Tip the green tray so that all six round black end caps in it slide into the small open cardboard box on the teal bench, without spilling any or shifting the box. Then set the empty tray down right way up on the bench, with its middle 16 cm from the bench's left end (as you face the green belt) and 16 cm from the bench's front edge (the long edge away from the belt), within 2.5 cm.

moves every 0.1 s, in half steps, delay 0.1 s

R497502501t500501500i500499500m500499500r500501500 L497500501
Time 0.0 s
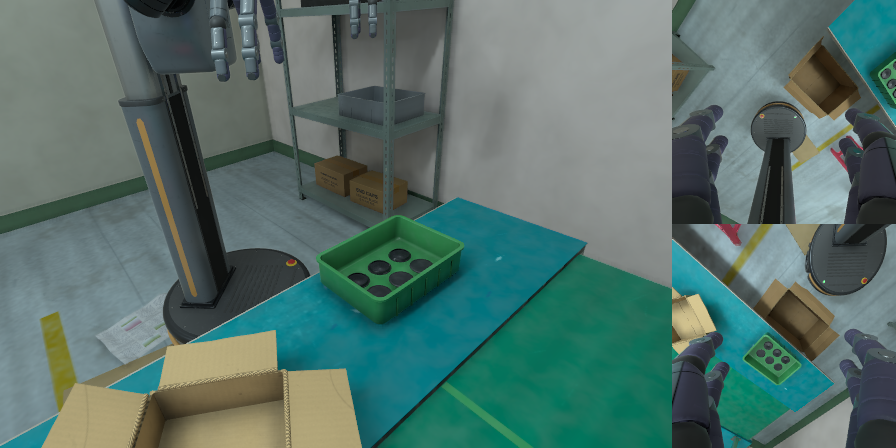C530 R467522420500600500510500600151t522413676i522587676m478587676r478413676e362436433 L521519530500600500491500400151t522588676i522412676m478412676r478588676e495467632

R500506500t500509500i500491500m500491500r500509500
R503512499t500512500i500488500m500488500r500512500e513514480
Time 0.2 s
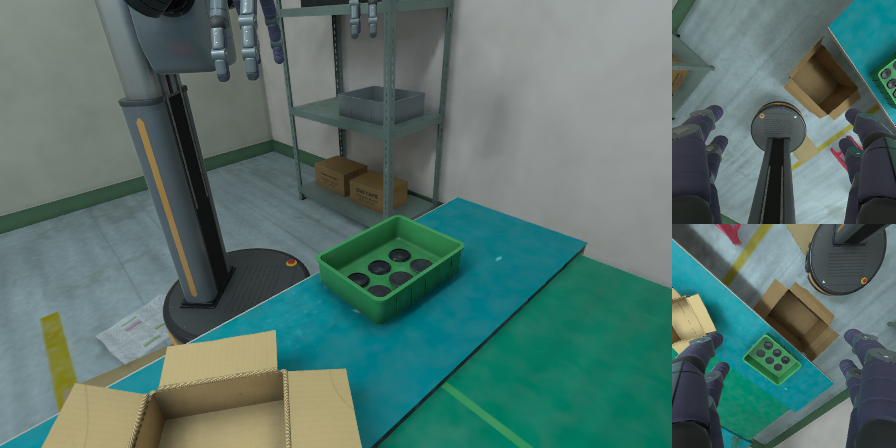C530 R467522420500600500510500600151t522414676i522586676m478586676r478414676e362436433 L521519530500600500491500400151t522588676i522412676m478412676r478588676e495467632

R503510499t500511500i500489500m500489500r500511500e511518479
R500506500t500507499i500490499m500490499r500510499
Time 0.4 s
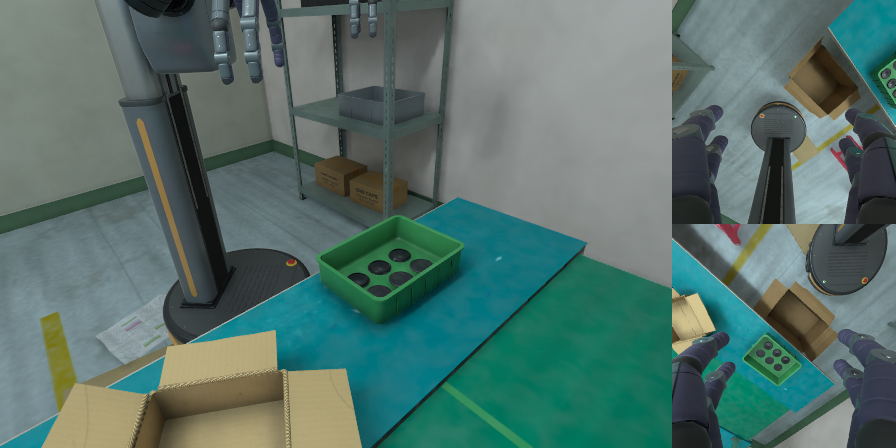C530 R468524420500600500509500600135t522423676i522577676m478577676r478423676e363437431 L521519530500600500491500400151t522588676i522412676m478412676r478588676e495467632

Rt500505500i500489500m500489500r500511500
Rt500505500i500489500m500489500r500511500
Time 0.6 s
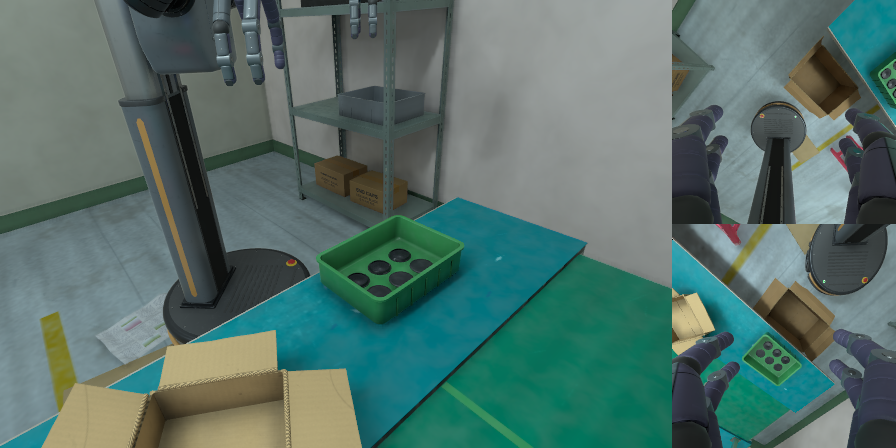C530 R468524420500600500510500600124t522427676i522571676m478571676r478429676e363438431 L521519529500600500491500400151t522588676i522412676m478412676r478588676e495467632

Rt500506500i500488500m500488500r500512500
Rt500508500i500489500m500489500r500511500
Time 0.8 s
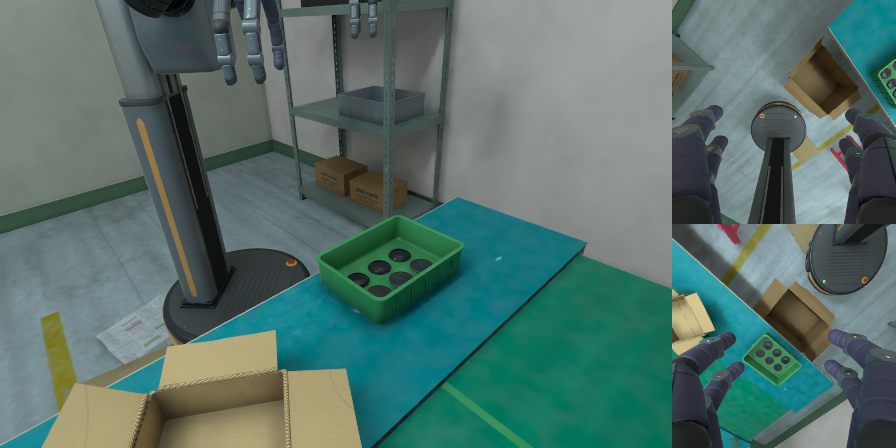C530 R468524420500600500510500600117t522429676i522566676m478566676r478434676e363438431 L521519530500600500491500400151t522588676i522412676m478412676r478588676e495467632

Rt500508500i500489500m500489500r500511500
R496502498t500509500i500488500m500488500r500512500
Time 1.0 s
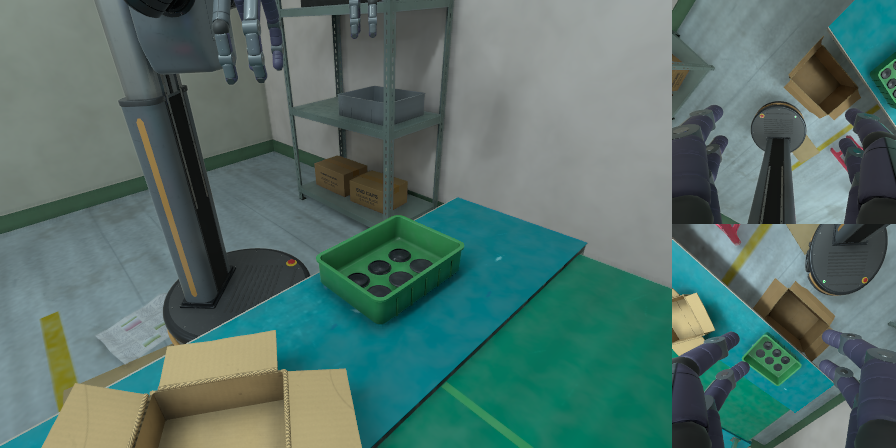C530 R468524420500600500509500600105t522434676i522558676m478558676r478442676e363438431 L521519530500600500491500400151t522588676i522412676m478412676r478588676e495467632

R496502500t500509500i500488500m500488500r500512500 L498502499
Rt500509500i500488500m500488500r500512500
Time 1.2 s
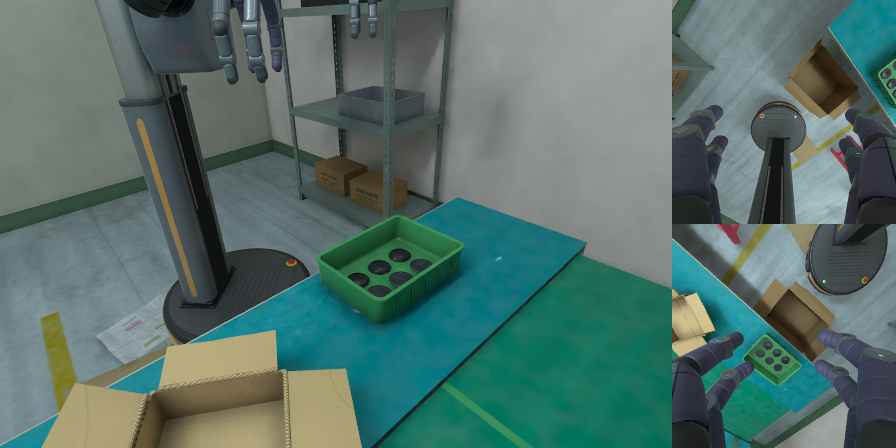C530 R468524420500600500509500600089t522441676i522550676m478550676r478450676e363438431 L521519530500600500491500400151t522588676i522412676m478412676r478588676e495467632

Rt500509500i500489500m500489500r500511500
Rt500510500i500495500m500495500r500505500
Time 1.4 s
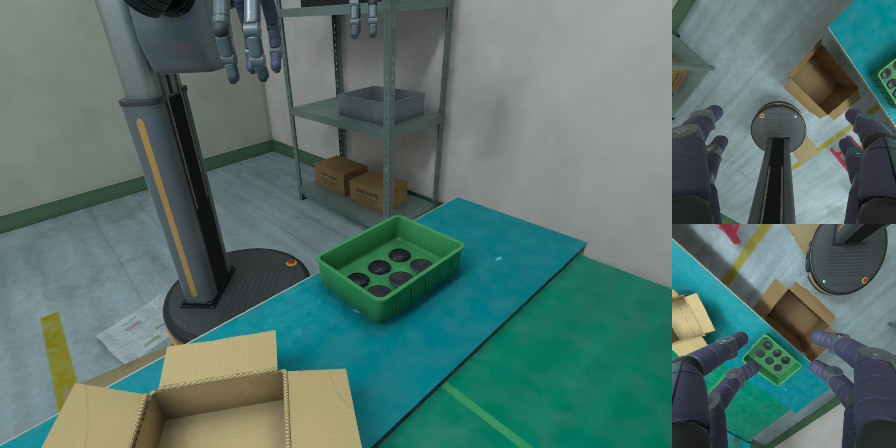C530 R468524420500600500509500600077t522447676i522543676m478543676r478457676e362438431 L521519530500600500491500400151t522588676i522412676m478412676r478588676e495467632

Rt500512500i500495500m500495500r500505500
Rt500512500
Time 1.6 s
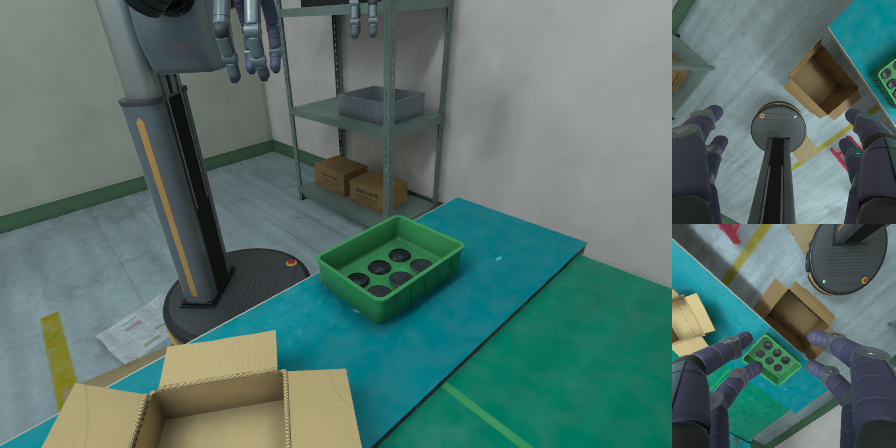C530 R468524420500600500509500600067t522453676i522539676m478539676r478461676e362438431 L521519530500600500491500400151t522588676i522412676m478412676r478588676e495467632

Rt500503499i500491498m500491498r500509498
Rt500502500i500499500m500499500r500501500
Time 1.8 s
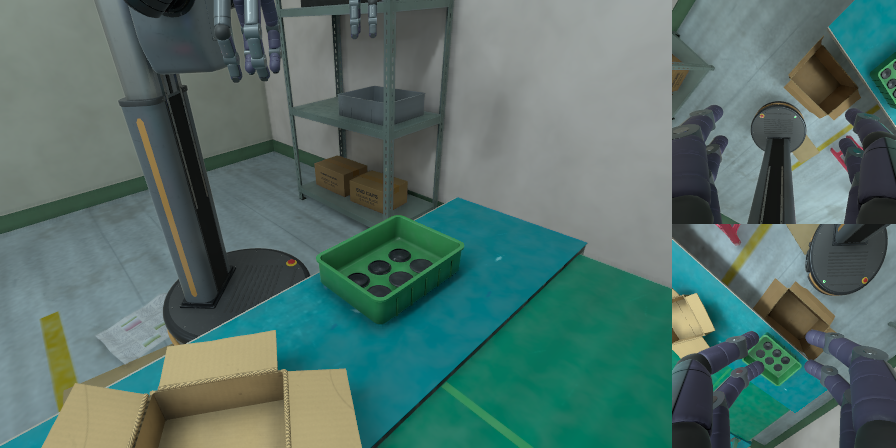C530 R468524420500600500509500600057t522461676i522537676m478537676r478463676e362438431 L521519529500600500491500400151t522588676i522412676m478412676r478588676e495467632

R498502499t500502500
R500504500500498500500
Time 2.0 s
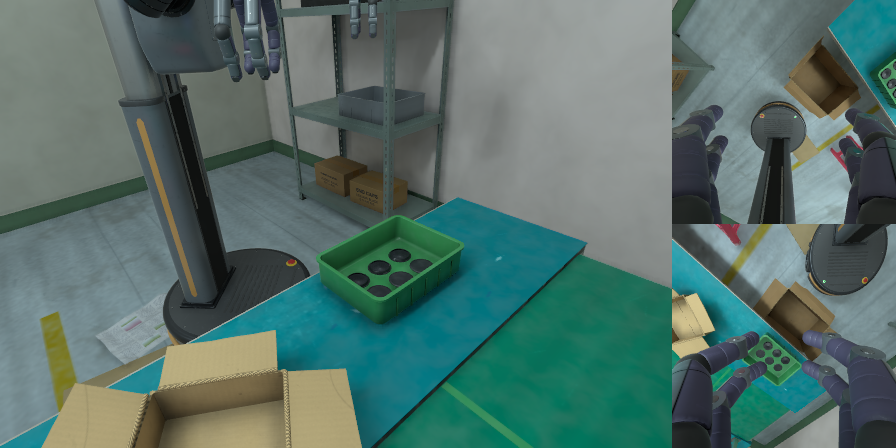C530 R468524420500600500510500600054t522461676i522534676m478534676r478466676e362438431 L521519530500600500491500400151t522588676i522412676m478412676r478588676e495467632

R504508500497494501500
R512514499495490502500
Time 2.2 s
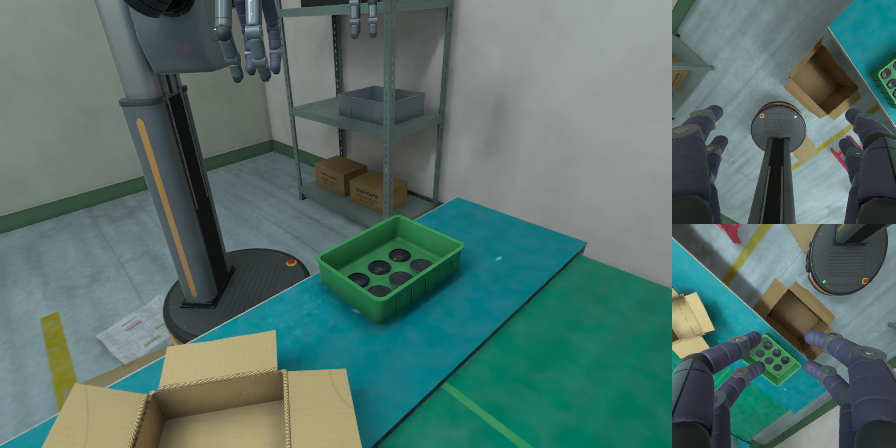C530 R468525420500600500508500600054t522463676i522536676m478536676r478464676e363438430 L521519530500600500491500400151t522588676i522412676m478412676r478588676e495467632

R517518502495486502500
R521520502495484502500e535514471
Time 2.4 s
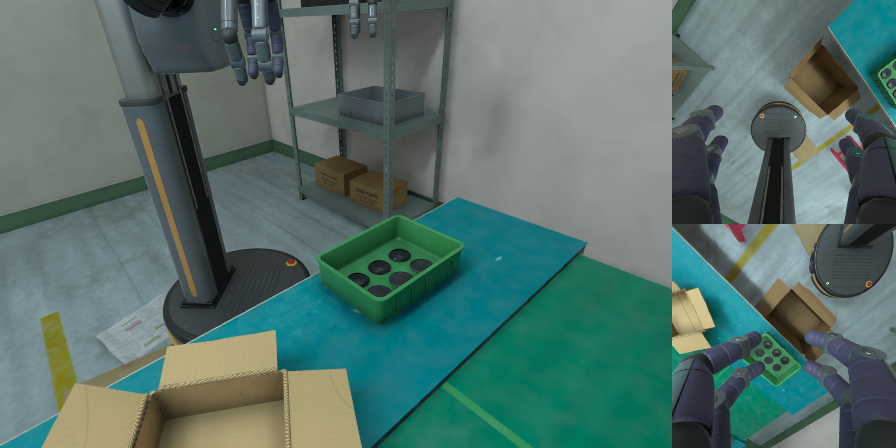C530 R469526420499600498505502600054t522463676i522536676m478536676r478464676e365438429 L520519530500600500491500400151t522588676i522412676m478412676r478588676e495467632

R526526502495482502500e543520466
R530530502494480503500e547520466
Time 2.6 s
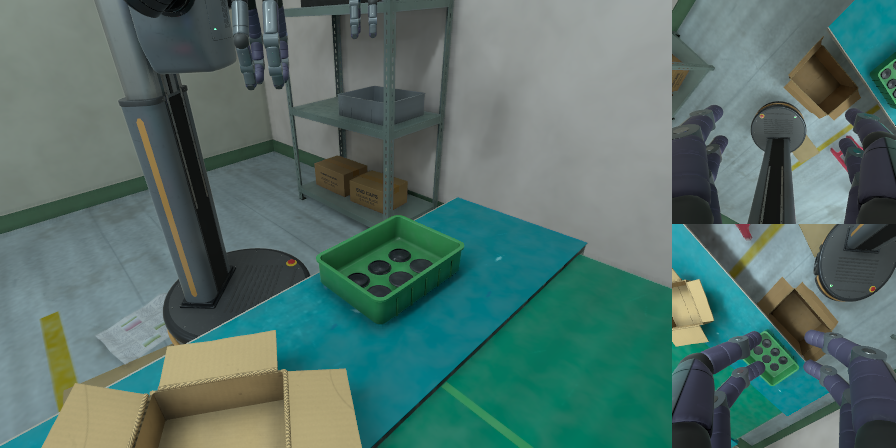C530 R473528420498600496497504600054t522463676i522536676m478536676r478464676e368439427 L521519530500600500491500400151t522588676i522412676m478412676r478588676e495467632

R532534503492478503500e552524466
R535538507493476501500e550530465
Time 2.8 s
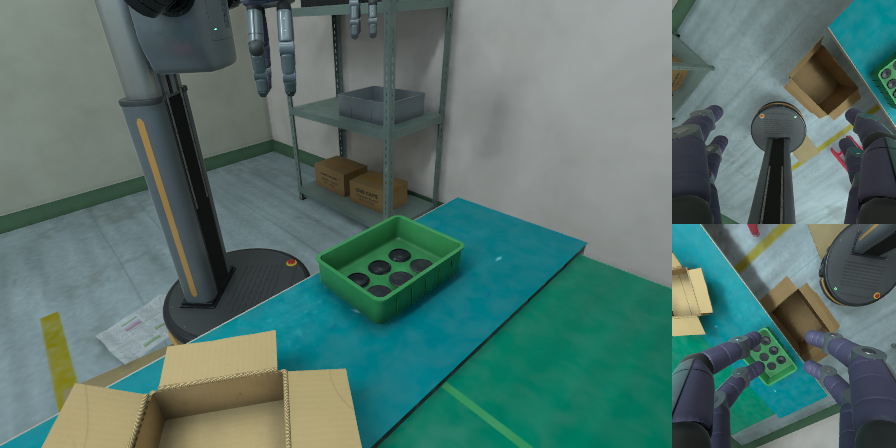C530 R476531420497600494491506599054t522463676i522536676m478536676r478464676e372441423 L521519529500600500491500400151t522588676i522412676m478412676r478588676e495467632

R538540509494474499500e552534464
R542544511494472499500e555540463
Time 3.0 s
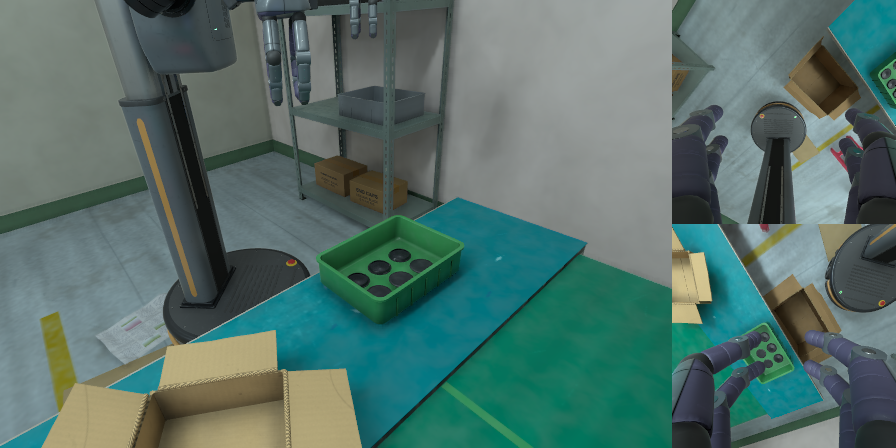C530 R481536421497599490479509597054t522463676i522536676m478536676r478464676e377444420 L521519529500600500491500400151t522588676i522412676m478412676r478588676e495467632

R544546511494472499500e557548464
R545550512495474497500e554556465
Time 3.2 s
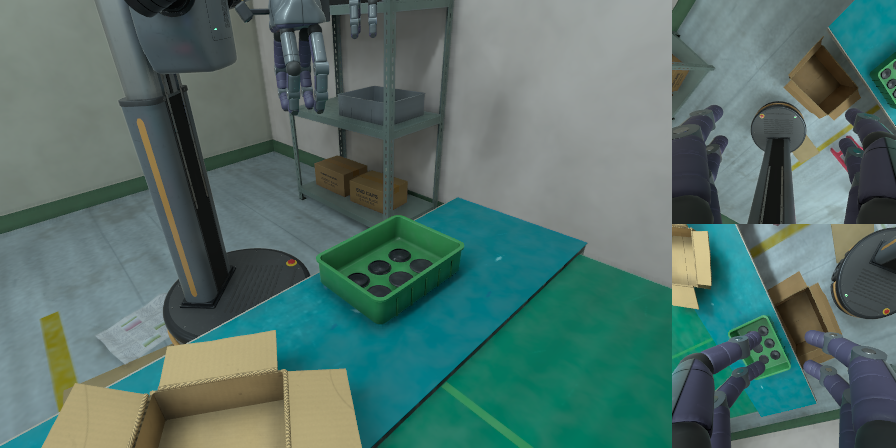C530 R486541422498599488469511594054t522463676i522536676m478536676r478464676e383448416 L521519530500600500491500400151t522588676i522412676m478412676r478588676e495467632

R545552512496476495500e551562468
R543554513496476495500e547566470
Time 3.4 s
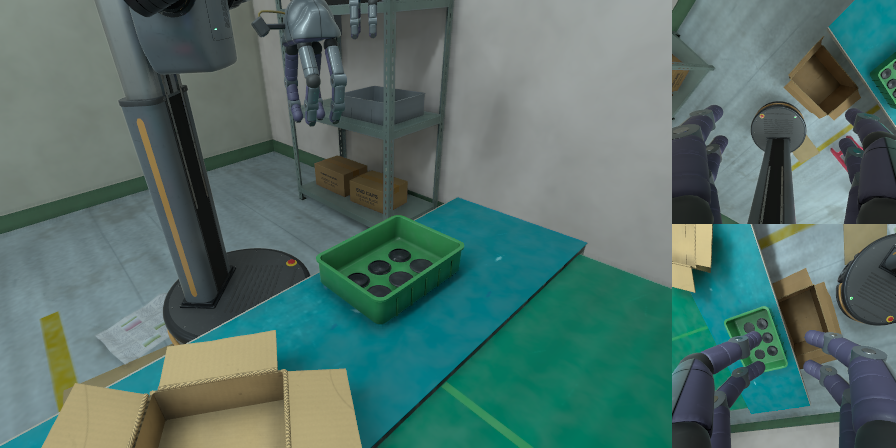C530 R492547424500599486460513591054t522463676i522536676m478536676r478464676e388454413 L521519529500600500491500400151t522588676i522412676m478412676r478588676e495467632

R540556514497476494500e542572475
R537556510497478494500
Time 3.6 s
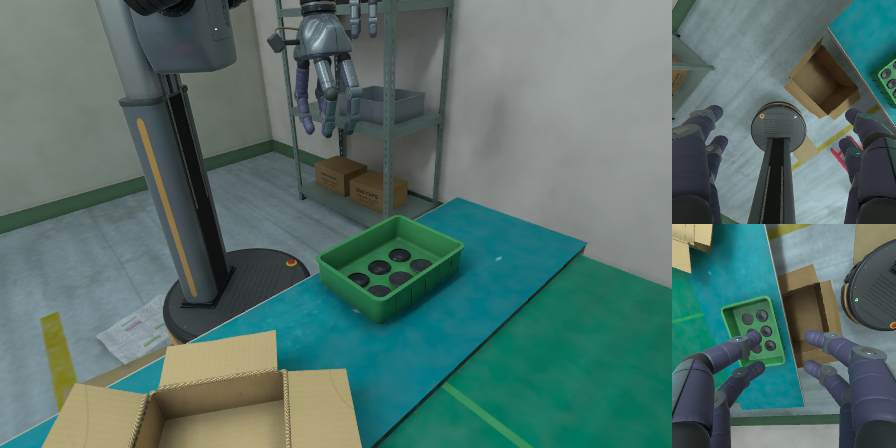C530 R497553425503599485451515586054t522463676i522536676m478536676r478464676e393460410 L521519529500600500491500400151t522588676i522412676m478412676r478588676e495467632

R534556509497482492500
R530556507497484492500
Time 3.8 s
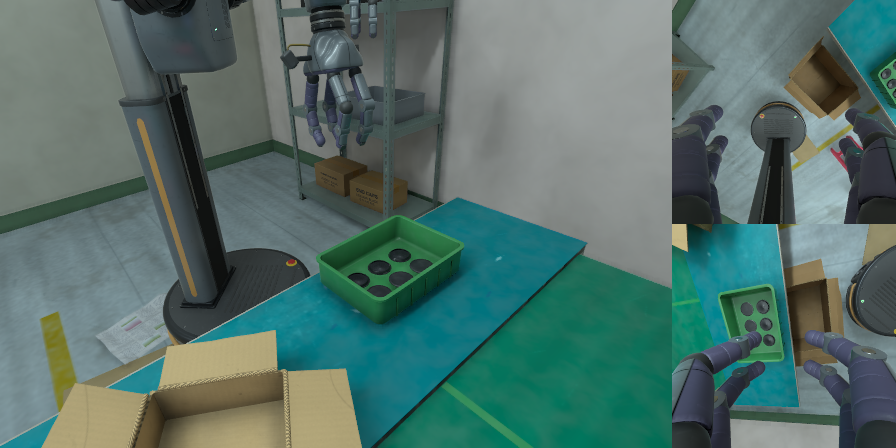C530 R502559426506599484445516582054t522463676i522536676m478536676r478464676e397468407 L521519530500600500491500400151t522588676i522412676m478412676r478588676e495467632

R526554502497486492500
R520554497499490493500
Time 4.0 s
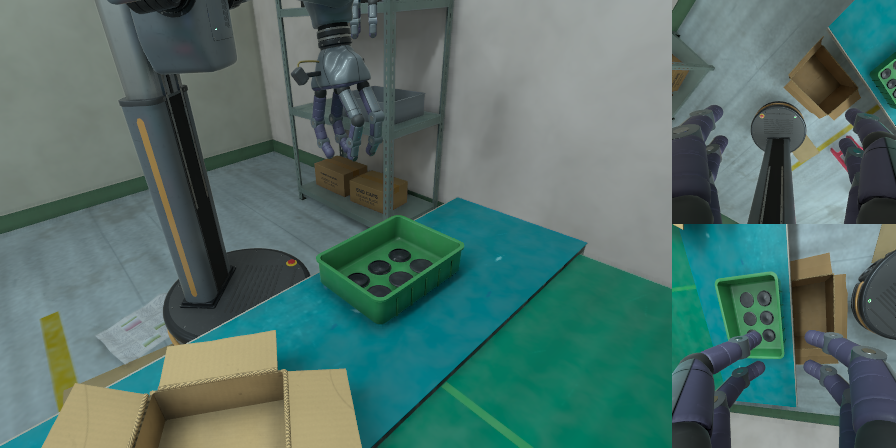C530 R506565427509598484441518578054t522463676i522536676m478536676r478464676e399476406 L521519529500600500491500400151t522588676i522412676m478412676r478588676e495467632

R514554494498492495500
R509552491497494494500e499586502 Le502504496
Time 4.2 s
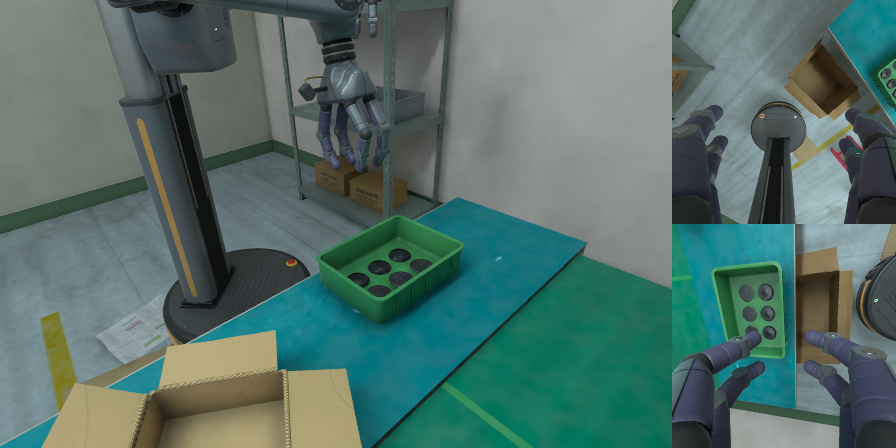C530 R508570427512598484439520577054t522463676i522536676m478536676r478464676e400483405 L521519529500600500491500400151t522588676i522412676m478412676r478588676e495467632

R504550488497496494500e491584504
R496552482e487582507
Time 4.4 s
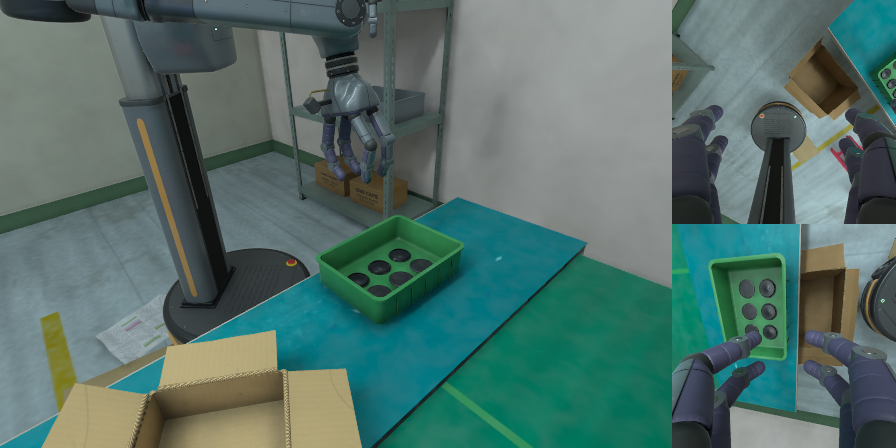C530 R510576425514598483437522575054t522463676i522536676m478536676r478464676e400490405 L521519529500600500491500400151t522588676i522412676m478412676r478588676e495467632

R492548480497500496500e488572510
R491542479e486562510
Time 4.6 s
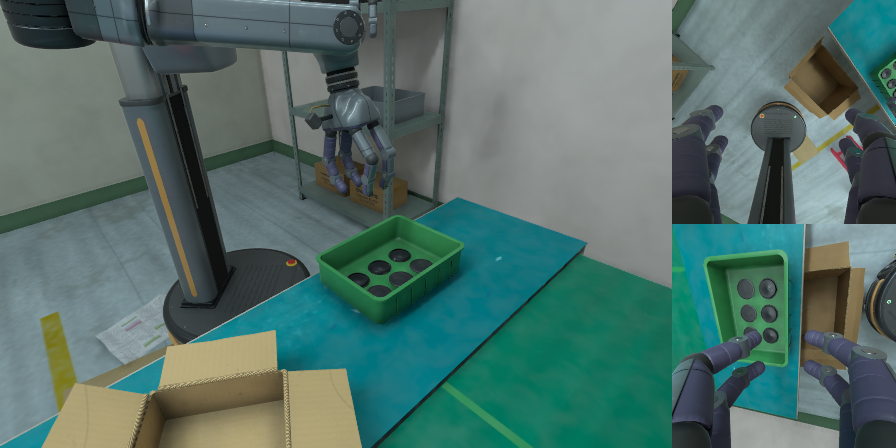C530 R511582423515597483437523574054t522463676i522536676m478536676r478464676e399498406 L521519530500600500491500400151t522588676i522412676m478412676r478588676e495468632

R487538482e483556511
R485532481496502498500e487546511
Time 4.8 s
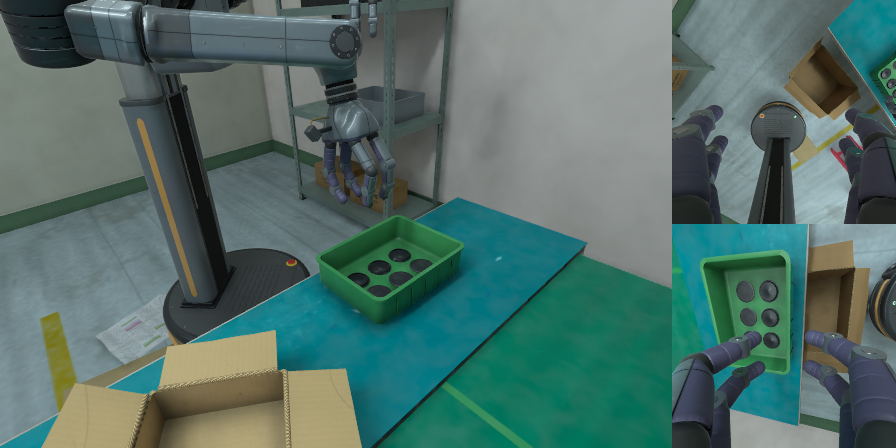C530 R510587421516597482437524574054t522463676i522536676m478536676r478464676e397504407 L521519529500600500491500400151t522588676i522412676m478412676r478588676e495467632

R486528484e490540511
R487524486e494530508
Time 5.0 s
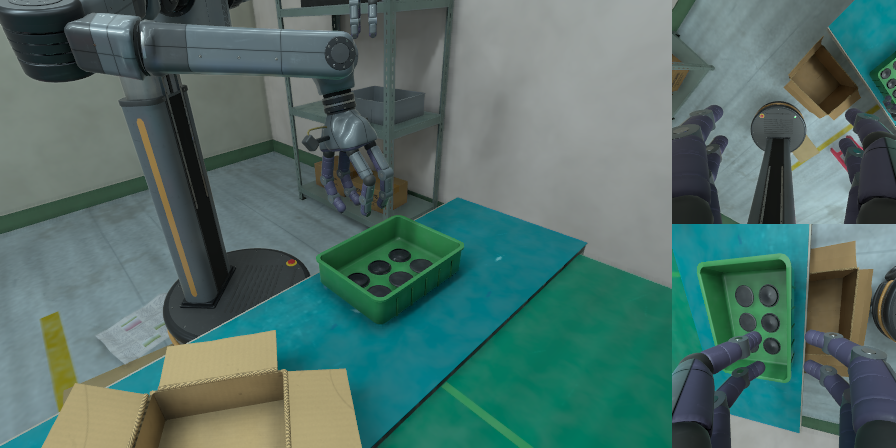C530 R509590419516597481438525574054t522463676i522536676m478536676r478464676e395508408 L521519529500600500491500400151t522588676i522412676m478412676r478588676e495467632

R489518490e495522506
R491510491498502499500e500514504
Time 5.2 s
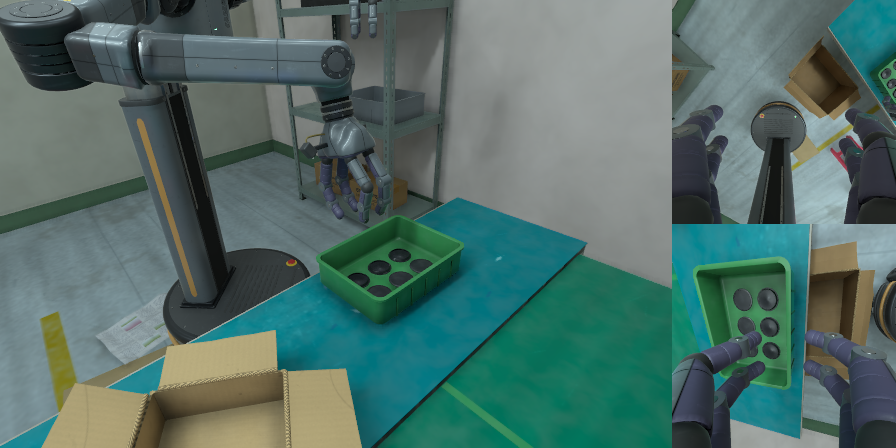C530 R508593418516597481438525574054t522463676i522536676m478536676r478464676e393511409 L521519530500600500491500400151t522588676i522412676m478412676r478588676e495468632

Re501510503
hold
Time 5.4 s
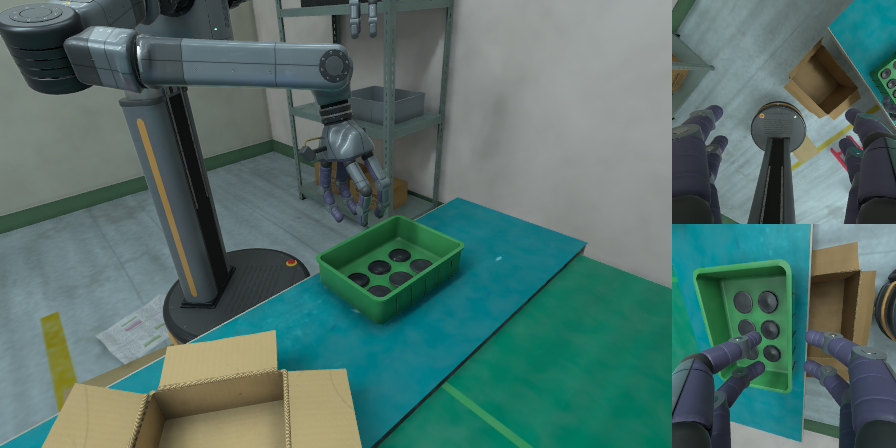C530 R507594417516597480439526575054t522463676i522536676m478536676r478464676e393512409 L521519529500600500491500400151t522588676i522412676m478412676r478588676e495467632

hold
hold
hold
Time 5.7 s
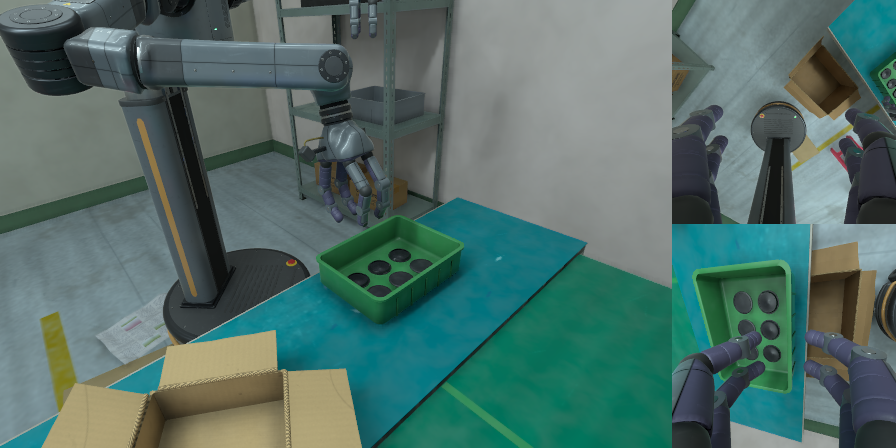C530 R507594417516597480439526575054t522463676i522536676m478536676r478464676e392513409 L521519530500600500491500400151t522588676i522412676m478412676r478588676e495468632

R496514495t500503500i500496500m500496500r500504500
R495528493t500505500i500495500m500495500r500505500
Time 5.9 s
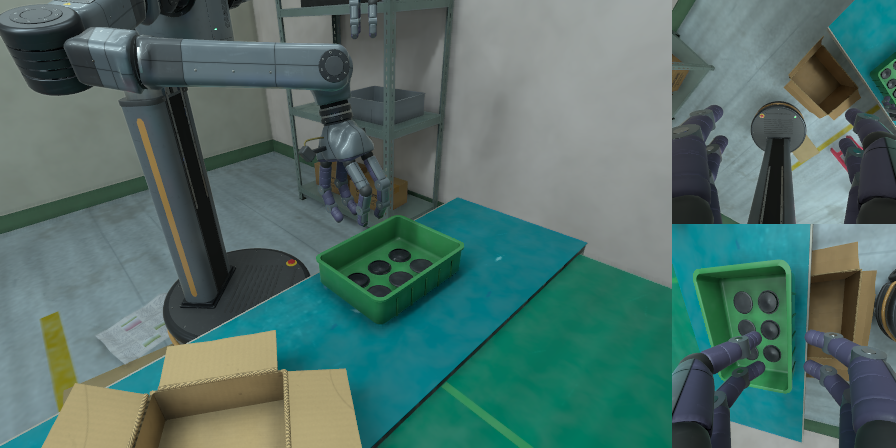C530 R508594417517597480439526575054t522463676i522536676m478536676r478464676e392513409 L521519529500600500491500400151t522588676i522412676m478412676r478588676e495468632

R496540495t500505500i500495500m500495500r500505500
R495544497t500505500i500495500m500495500r500505500
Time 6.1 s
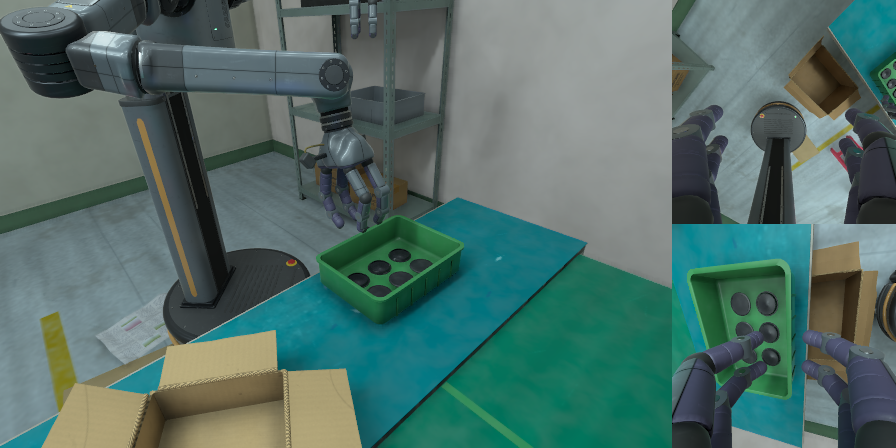C530 R507598416516597480439526575046t522467676i522533676m478533676r478467676e393514409 L521519530500600500491500400151t522588676i522412676m478412676r478588676e495468632

R496546498t500505500i500495500m500495500r500505500
R496544500t500505500i500495500m500495500r500505500
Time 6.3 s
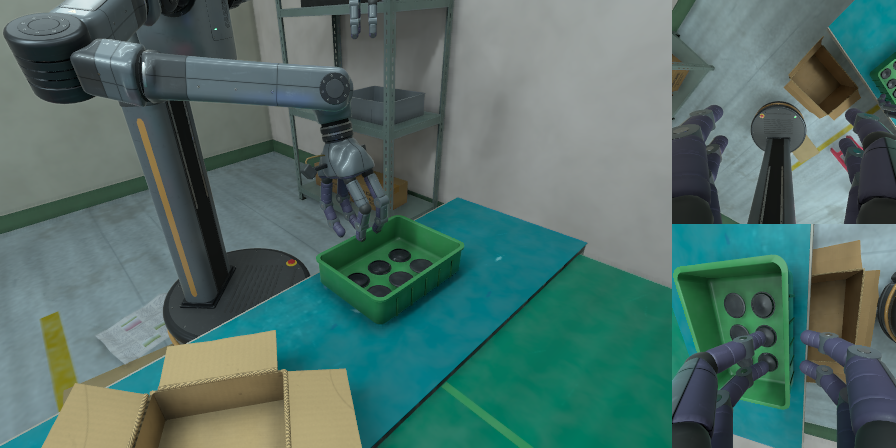C530 R507603416516597480439526575041t522470676i522530676m478530676r478470676e393516410 L521519529500600500491500400151t522588676i522412676m478412676r478588676e495468632

R497538501t500505500i500495500m500495500r500505500
R497530501t500505500i500495500m500495500r500505500
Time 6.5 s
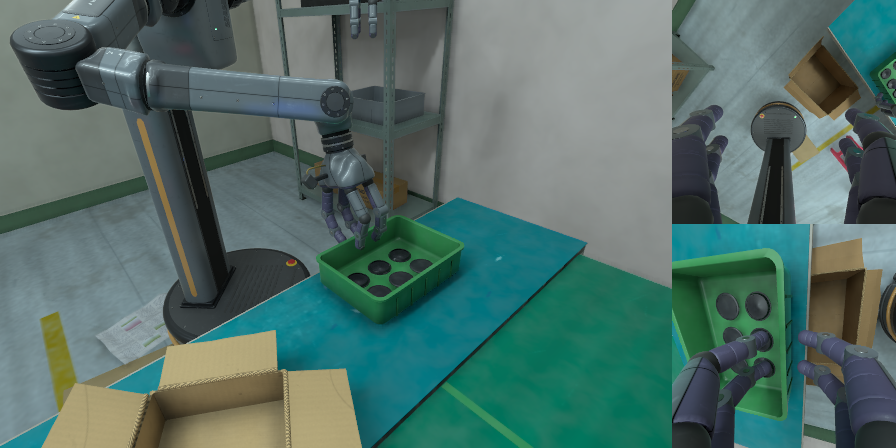C530 R507608416516597480439526575035t522473676i522527676m478527676r478473676e393518411 L521519529500600500491500400151t522588676i522412676m478412676r478588676e495468632

R496522500t500505500i500495500m500495500r500505500
R496514500t500505500i500495500m500495500r500505500
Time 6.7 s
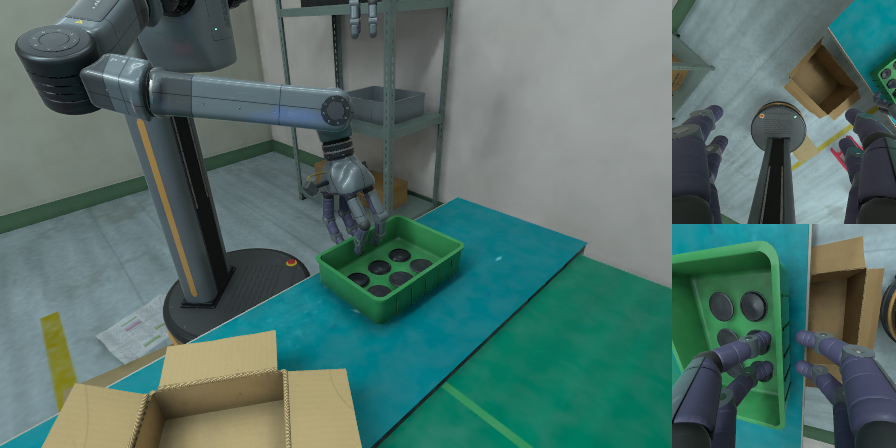C530 R507611416516597480439526575028t522476676i522524676m478524676r478476676e393520412 L521519529500600500491500400151t522588676i522412676m478412676r478588676e495467632

Rt500505500i500495500m500495500r500505500
R498502499t500505500i500495500m500495500r500505500
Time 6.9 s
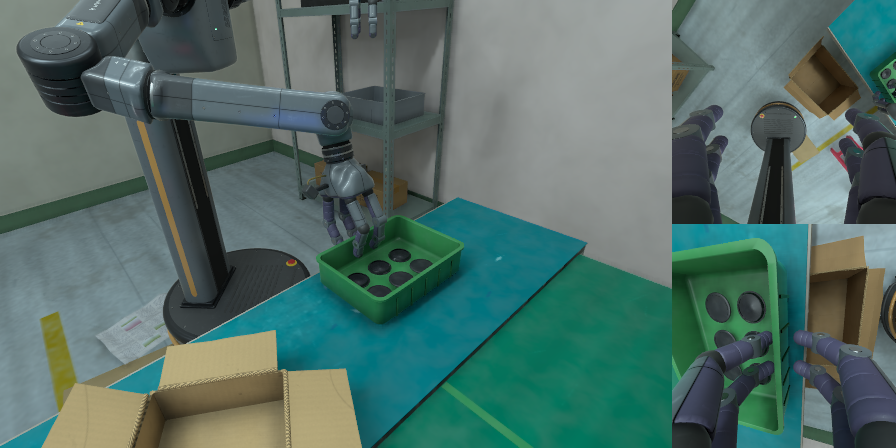C530 R507612416516597480439526575022t522479676i522521676m478521676r478479676e393521412 L521519529500600500491500400151t522588676i522412676m478412676r478588676e495467632

Rt500505500i500495500m500495500r500505500
Rt500505500i500495500m500495500r500505500
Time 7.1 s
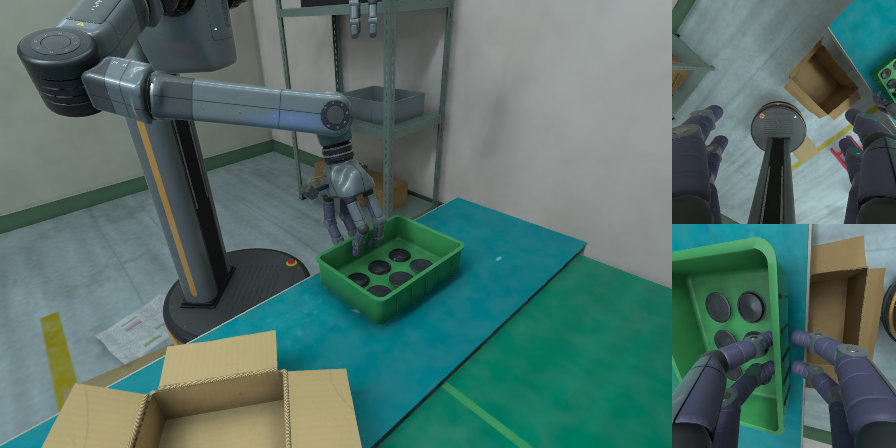C530 R507612416516597480439526575016t522483676i522518676m478518676r478482676e394521412 L521519530500600500491500400151t522588676i522412676m478412676r478588676e495467632

Rt500505500i500495500m500495500r500505500
Rt500505500i500494500m500494500r500506500
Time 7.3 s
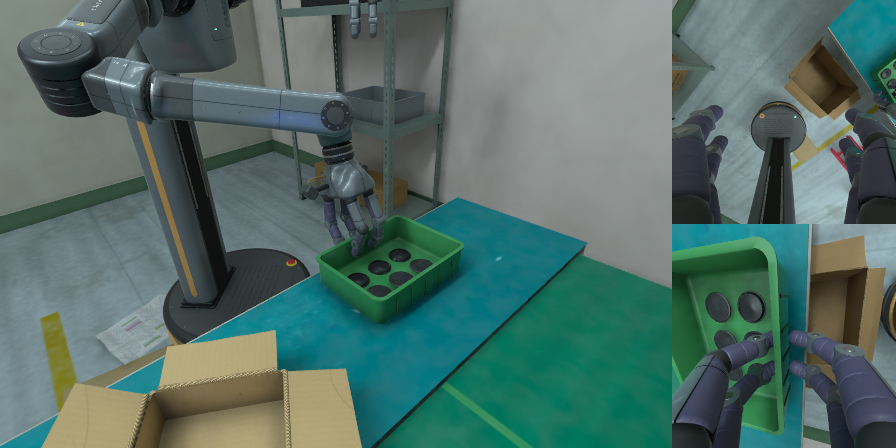C530 R507612416516597480439526575010t522486676i522515676m478515676r478485676e394521412 L521519530500600500491500400151t522588676i522412676m478412676r478588676e495468632

R496500500t500505500i500494500m500494500r500506500
Rt500499500i500494500m500494500r500506500
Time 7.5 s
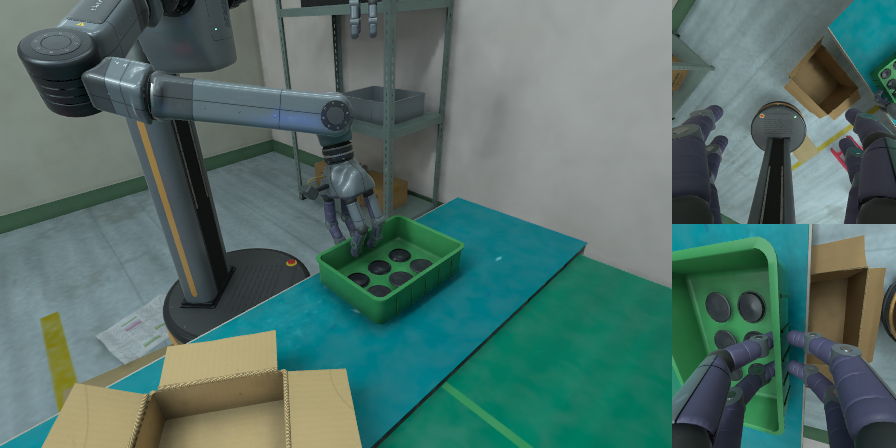C530 R507612416516597480439526575006t522488676i522513676m478513676r478487676e394521412 L521519529500600500491500400151t522588676i522412676m478412676r478588676e495468632

Rt500501499i500497499m500497499r500502499
Rt500511495i500487493m500487493r500515493
Rt500521490i500475485m500475485r500528484
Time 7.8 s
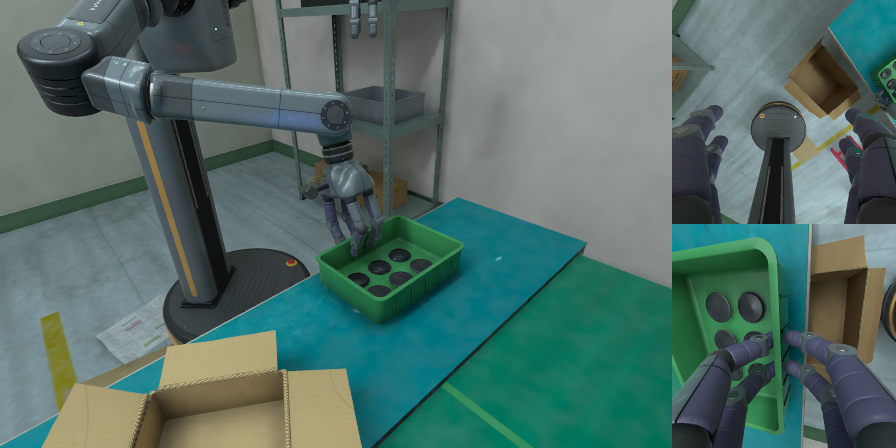C530 R507612416516597480439526575003t522487676i522509677m478510677r478488677e393521412 L521519529500600500491500400151t522588676i522412676m478412676r478588676e495467632

R497490501t500527486i500466479m500466479r500537477
R497478501t500525486i500467480r500536478
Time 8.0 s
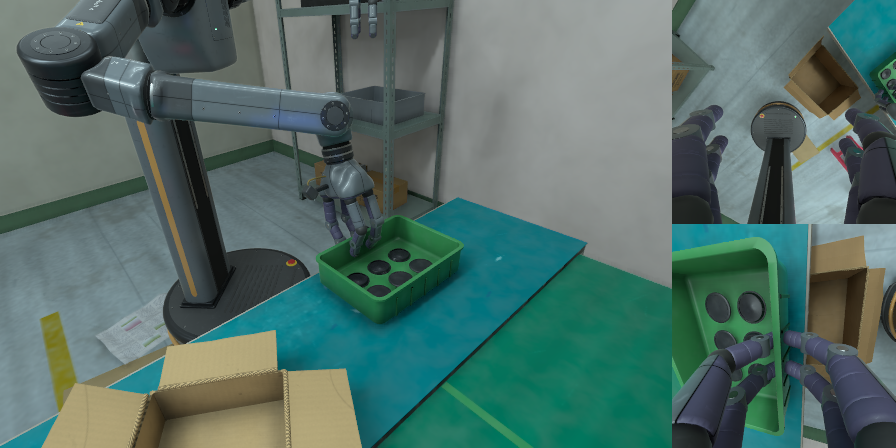C530 R507612416516597480439526575000t522490675i522508675m478508675r478490676e393521412 L521519529500600500491500400151t522588676i522412676m478412676r478588676e495468632

R498464499
R498454499
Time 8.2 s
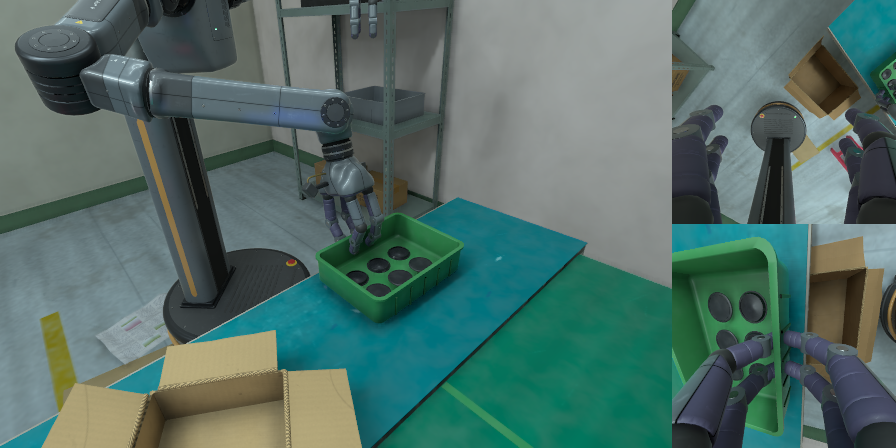C530 R507610416516597480439525575000t522491675i522508675m478508675r478491675e393520412 L521519529500600500491500400151t522588676i522412676m478412676r478588676e495468632

R496442500i500468481m500468481
R496434500i500469482m500470482e502476492
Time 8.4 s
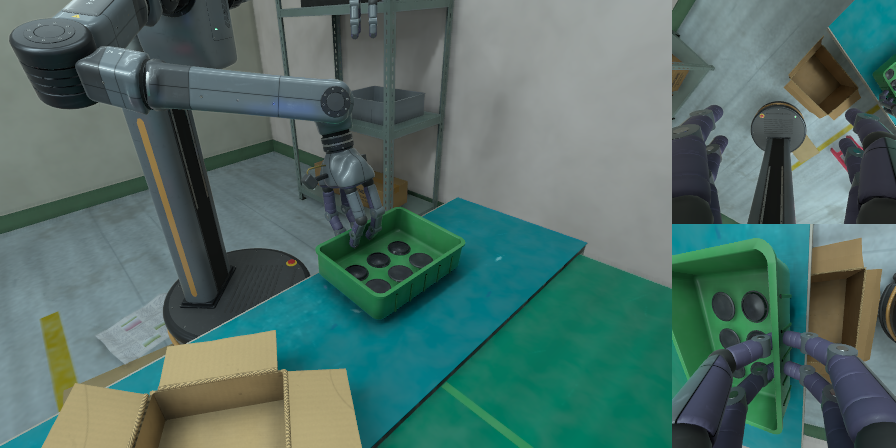C530 R507607416516597480439525575000t522490675i522507674m478507674r478490676e393517411 L521519529500600500491500400151t522588676i522412676m478412676r478588676e495467632

R496426498
R496426500
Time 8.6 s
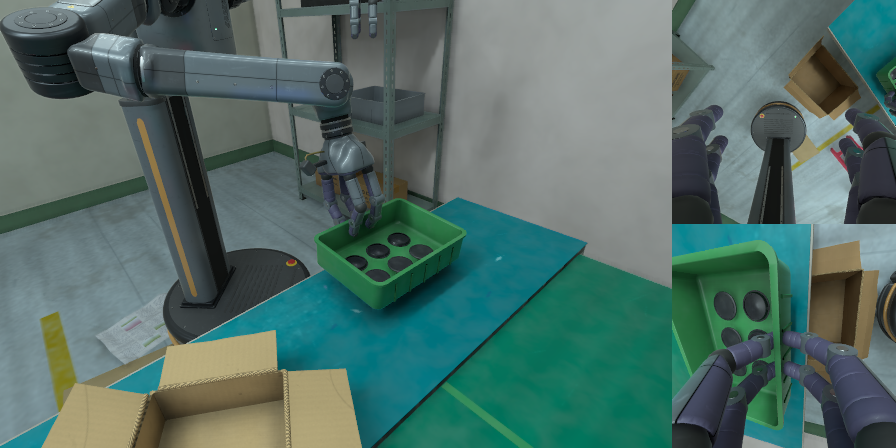C530 R507598416516597481439525575000t522490676i522507674m478506673r478490676e393513409 L521519529500600500491500400151t522588676i522412676m478412676r478588676e495467632

R496436500
R496452500m500471484r500537477
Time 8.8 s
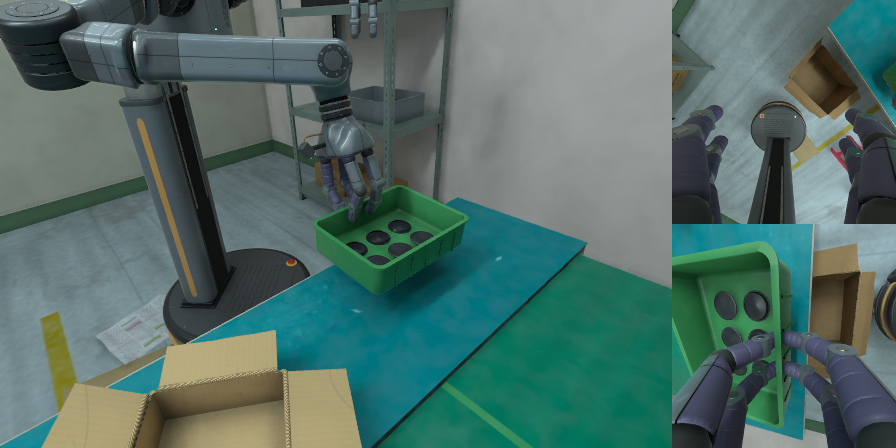C530 R507592416516597480439525575000t522490676i522507674m478506673r478490676e392510409 L521519529500600500491500400151t522588676i522412676m478412676r478588676e495468632

R497472501
hold
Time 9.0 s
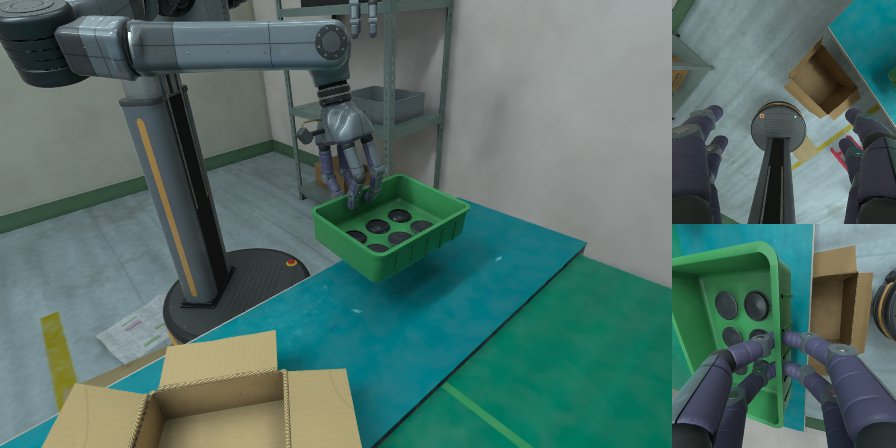C530 R507584416516597481439525575000t522490676i522507674m478506673r478490676e391510408 L521519529500600500491500400151t522588676i522412676m478412676r478588676e495468632

hold
hold
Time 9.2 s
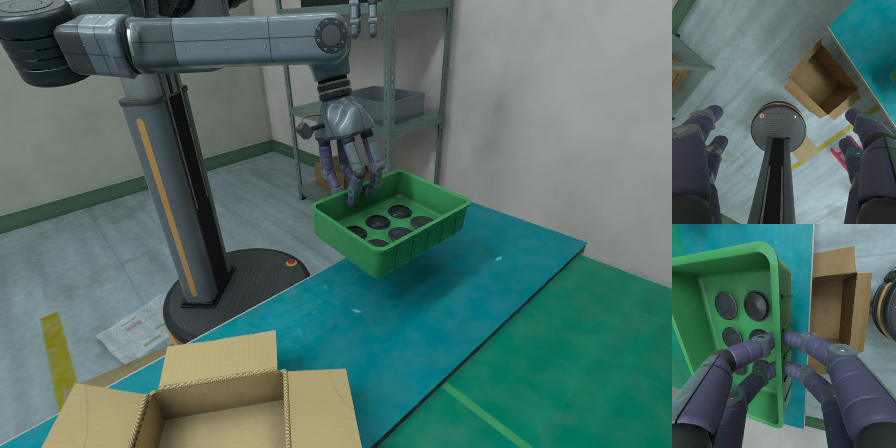C530 R507583416516597481439525575000t522490676i522507674m478506673r478490676e391510408 L521519529500600500491500400151t522588676i522412676m478412676r478588676e495468632

R503494495502508496500
R510488489505516494500i500470483r500537476
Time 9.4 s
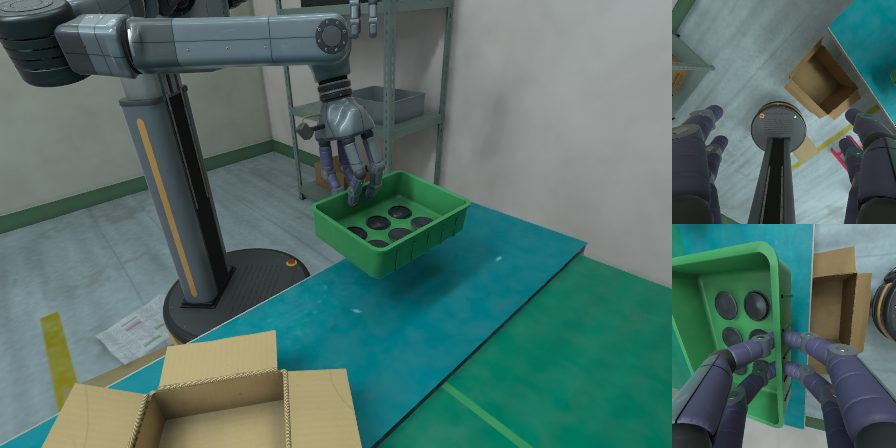C530 R507583416516597481439525575000t522490676i522507674m478506674r478490676e392510408 L521519529500600500491500400151t522588676i522412676m478412676r478588676e495468632

R511484479510520489500
R510482467513524489500
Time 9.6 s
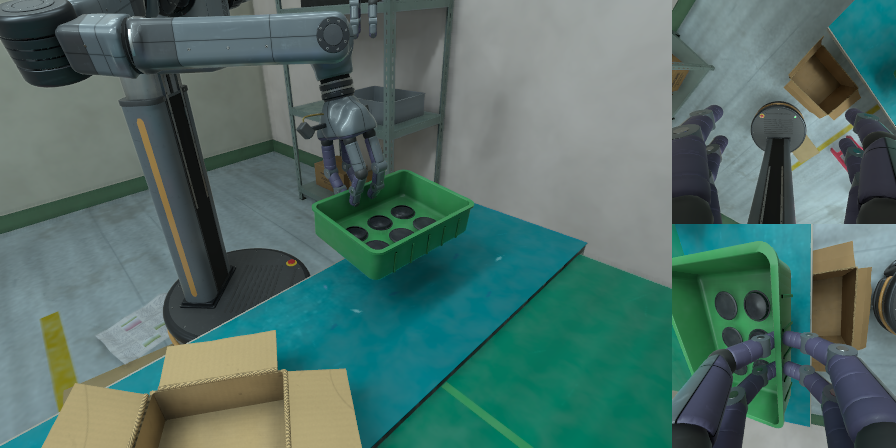C530 R509582415516597482444524579000t522490676i522507674m478506674r478490676e392510408 L521519529500600500491500400151t522588676i522412676m478412676r478588676e495468632

R510480455515528488500
R507476447515530485500
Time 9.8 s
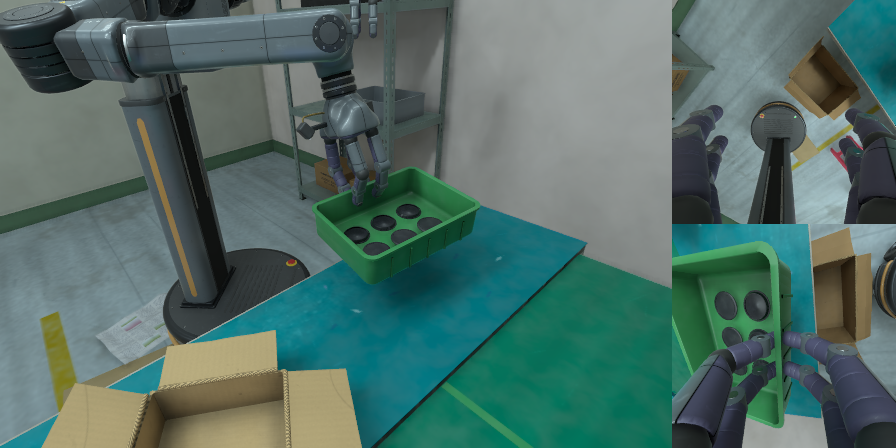C530 R510581412518597485450522584000t522490676i522507674m478506674r478490676e391512409 L521519530500600500491500400151t522588676i522412676m478412676r478588676e495468632

R502476440513530484500t500526486m500472485r500538476
R497476436513530484500
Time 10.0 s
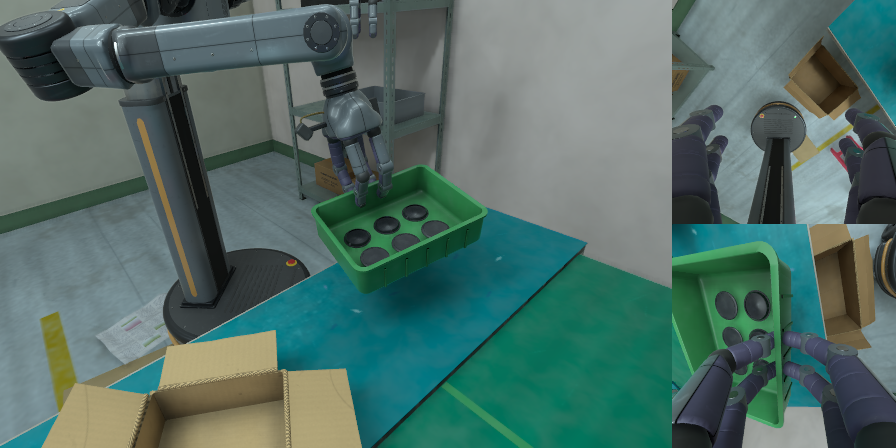C530 R512578405522597490464518591000t522490676i522507674m478506674r478490676e390516410 L521519529500600500491500400151t522588676i522412676m478412676r478588676e495468632

R493474431514528482500
R489474426512528481500
